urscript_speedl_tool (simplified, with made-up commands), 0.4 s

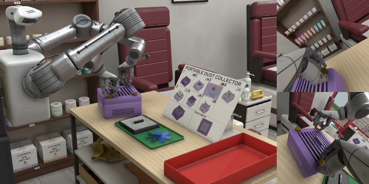R -158 536 1620, 0 100 0, 76 0 65, 17, tips 16 33 134, 25 65 135, 7 67 135, -11 46 61. L -72 536 1833, 1 100 0, 65 0 -76, 22, tips 15 -31 135, 26 -69 135, 7 -69 135, -11 -44 71. Base. Camera 669, 0 31 95, 100 1 0

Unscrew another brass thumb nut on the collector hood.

right: speedl(in_tool([-0.001, 0.000, -0.004, 0.01, -0.01, 0.55]), a=5)
right: rq_move(209)
right: set_thumb([-0.002, -0.038, 0.009])
right: set_index([0.001, 0.012, 0.003])
right: set_middle([0.001, 0.021, 0.006])
right: set_ring([0.000, -0.006, 0.001])
left: speedl(in_tool([0.000, -0.001, -0.001, 0.00, -0.01, -0.55]), a=5)
left: rq_move(243)
left: set_thumb([0.000, -0.016, -0.004])
left: set_index([-0.002, 0.006, -0.002])
left: set_middle([0.000, 0.008, -0.004])
left: set_ring([0.000, 0.000, -0.005])
set_base([0.000, 0.000, 0.000])
